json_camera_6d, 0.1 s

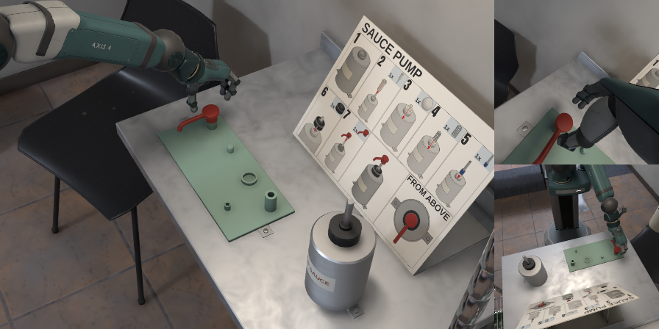R -79 -138 1448, -6 61 79, 82 -42 39, 62, tips 15 8 124, 24 86 125, 6 85 125. Camera 1075, 0 -67 -74
{"arm": {"position": [-0.079, -0.138, 1.448], "rotation": [-0.567, -0.673, 0.475, 0.821, -0.419, 0.386], "gripper": 0.062, "thumb": [0.015, 0.008, 0.124], "index": [0.024, 0.086, 0.125], "middle": [0.006, 0.085, 0.125]}}

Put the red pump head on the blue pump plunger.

{"arm": {"position": [-0.086, -0.140, 1.467], "rotation": [-0.588, -0.662, 0.465, 0.806, -0.435, 0.401], "gripper": 0.063, "thumb": [0.014, 0.008, 0.124], "index": [0.024, 0.086, 0.125], "middle": [0.007, 0.086, 0.125]}}
